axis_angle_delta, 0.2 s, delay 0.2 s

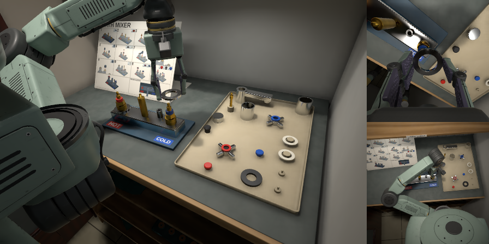R 543 56 156, 0 0 -100, 70 -71 1, 54. Base. Camera 190 -288 403, 61 53 -59, 61 -79 -9

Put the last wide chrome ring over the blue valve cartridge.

position: -0.5 1.2 -1.0; rotation: 0.58 0.80 0.12 0.4; gripper: 4.8
